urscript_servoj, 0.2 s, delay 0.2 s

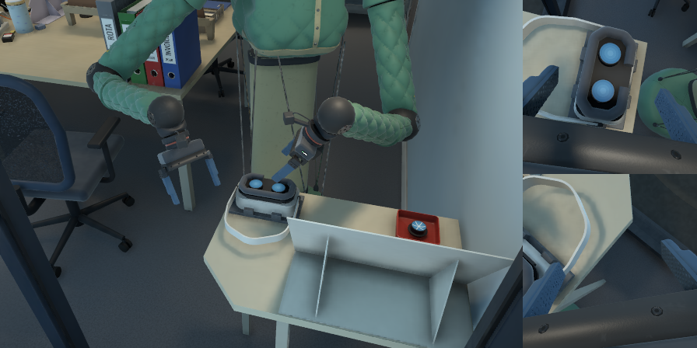R joints 0 50 -10 124 -131 70 2, 645 -358 136, 48 28 -83, 50 -86 0, 110. L joints 27 11 -40 110 61 -100 131, 599 -128 166, -22 -56 -80, -93 36 0, 110. Torso joints 814. Camera 1489 -295 855, -77 10 -63, 12 99 0
servoj([0.0081, 0.8673, -0.1776, 2.1605, -2.2794, 1.2300, 0.0403]) # right
rq_move(0) # right
servoj([0.4747, 0.1848, -0.6909, 1.9160, 1.0732, -1.7430, 2.2804]) # left
rq_move(0) # left
set_torso([0.814])

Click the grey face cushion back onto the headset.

servoj([0.0047, 0.8693, -0.1743, 2.1611, -2.2768, 1.2276, 0.0393]) # right
servoj([0.4916, 0.1958, -0.6862, 1.9269, 1.1018, -1.7535, 2.2963]) # left
